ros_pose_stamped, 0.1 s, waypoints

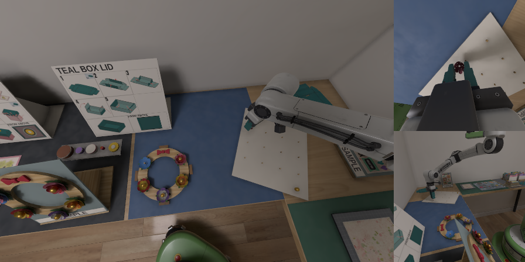R 838 140 55, 0 0 -100, 89 -46 0, 23. Base. Head 29 66. Camera 495 223 575, 36 20 -91, 48 -88 0
pose: {position: {x: 0.8378, y: 0.1397, z: 0.0547}, orientation: {x: -0.855, y: -0.518, z: 0.001, w: 0.002}}
gripper: {position: 0.0234}
base: {forward: 0.0000, left: 0.0000, turn_left: 0.000}
head: {pan: 0.498, tilt: 1.148}

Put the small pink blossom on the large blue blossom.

pose: {position: {x: 0.7673, y: 0.2035, z: 0.0675}, orientation: {x: -0.855, y: -0.518, z: 0.001, w: 0.002}}
gripper: {position: 0.0219}
base: {forward: 0.0006, left: -0.0001, turn_left: 0.000}
head: {pan: 0.490, tilt: 1.146}
